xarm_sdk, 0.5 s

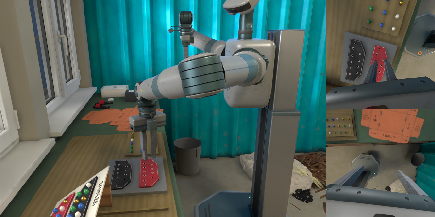R 324 -261 336, 0 0 -100, 0 -100 0, 128. L 456 352 70, 0 0 -100, -84 -55 0, 24. Base. Camera 300 1240 537, 10 -95 -29, -99 -10 -3
right.set_servo_cartesian([324.5, -261.0, 335.5, 179.9, 0.1, 0.0])
right.set_gripper_position(850)
left.set_servo_cartesian([455.9, 352.4, 70.5, -179.7, 0.1, -56.9])
left.set_gripper_position(161)
base.move(0.0, 0.0, 0.0)

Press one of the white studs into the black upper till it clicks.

right.set_servo_cartesian([324.5, -261.1, 335.8, 179.9, 0.1, 0.0])
left.set_servo_cartesian([460.4, 272.7, 71.1, -180.0, 0.1, -13.8])
base.move(0.0, 0.1, 0.0)
